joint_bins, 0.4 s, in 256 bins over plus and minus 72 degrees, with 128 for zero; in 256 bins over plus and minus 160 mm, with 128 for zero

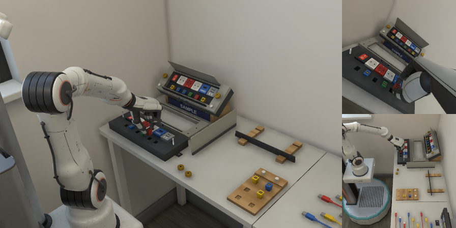R joints -33 -13 136 -56 34 60, 484 193 88, 7 -1 -100, 100 -1 7, 4, tips 21 49 177, 23 85 178, 10 64 89, -14 60 80, -31 59 72. Torso joints 385. Base. Camera -303 -835 929, 57 64 -52, 71 -70 -8

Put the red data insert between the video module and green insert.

127 129 128 127 128 130 0 128 128 128 128 128 128 128 128 128 128 128 128 128 128 128 128 128 128 128
